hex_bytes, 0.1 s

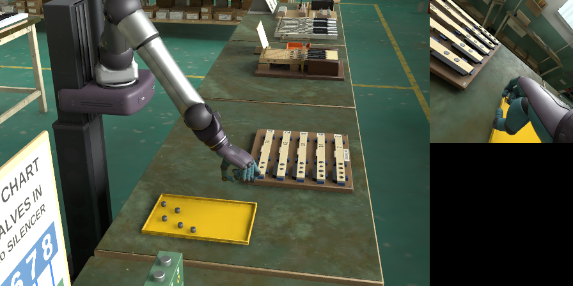R 68 748 1326, 0 100 0, 98 0 -19, 16, tips 17 25 107, 17 69 108, 6 43 74, -10 40 66, -22 39 60. Base. Camera 1621, 0 42 91, 100 0 0

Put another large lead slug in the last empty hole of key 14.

74B7008017FD7F27F4D64800800800800800800800800800800800800800800800800800800
